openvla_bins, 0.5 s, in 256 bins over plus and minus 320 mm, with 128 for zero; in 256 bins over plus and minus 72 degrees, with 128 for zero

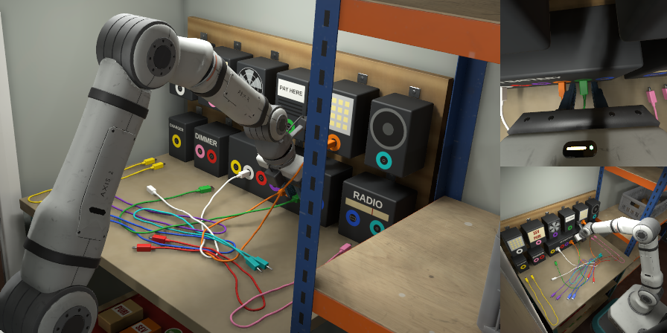R 102 61 1394, 33 65 68, 71 31 -63, 29. Camera 667, 4 -92 -40

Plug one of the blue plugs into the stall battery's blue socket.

119 119 113 128 128 128 67
